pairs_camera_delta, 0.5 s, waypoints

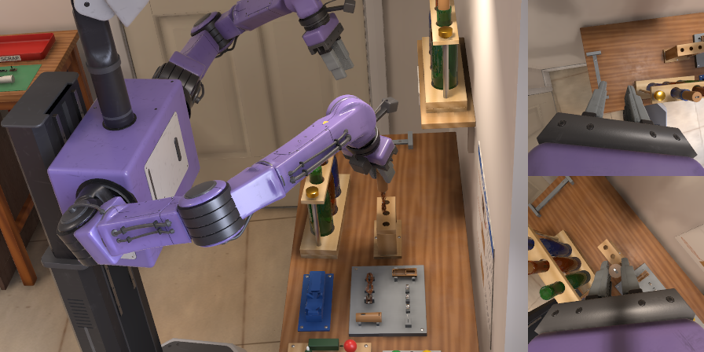R 237 -7 1758, 38 46 80, 80 27 -54, 21. L 183 -247 2025, 49 79 37, -43 59 -69, 34. Base. Camera 1288, -13 -79 -60

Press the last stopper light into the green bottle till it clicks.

R: position x=-127 y=-100 z=-2 rotation rx=+0.4 ry=+2.8 rz=+2.3 grip=-20 | L: position x=+0 y=+0 z=+0 | base forward=+0 left=+0 turn_left=+0.0
